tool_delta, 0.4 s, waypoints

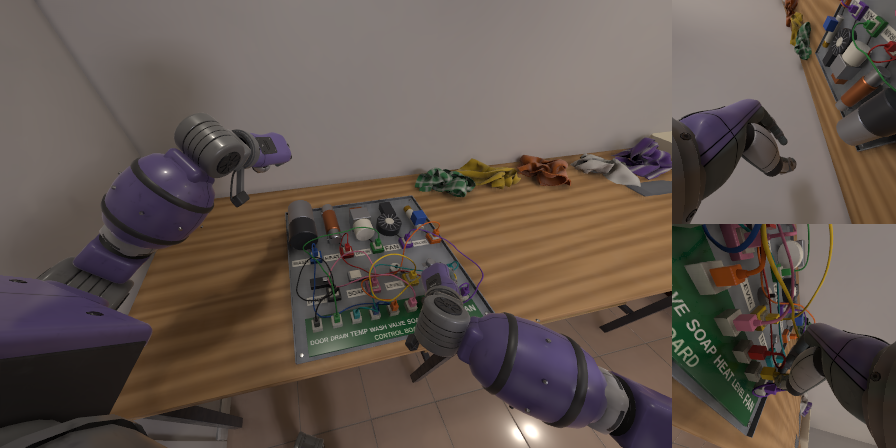R 280 504 269, 74 65 17, -22 -1 98, 0, tips 15 38 123, 16 54 125, 6 44 74, -10 40 65. L -160 293 483, -36 68 64, -83 7 -55, 13, tips 15 -27 125, 15 -67 125, 7 -43 74, -10 -40 66. Base. Head 18 46. Camera 1414, 0 72 70, 100 0 0

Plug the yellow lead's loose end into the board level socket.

R503499501t502518493i503481492m500500495r500500496 L500500500500500500501t500500500i500500500m500500500r500500499 B500500500 E499500
